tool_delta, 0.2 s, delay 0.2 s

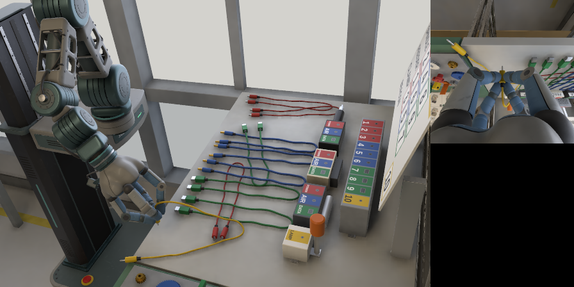R -222 703 716, 52 83 -21, 81 -40 44, 8, tips 0 -16 156, 16 0 156, 0 11 154, -11 0 154. Base. Camera 1634, -7 59 81, 99 12 0

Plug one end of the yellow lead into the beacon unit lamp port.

R474529490499499500492t500517490i473500483m500479486r521500486 B500500500
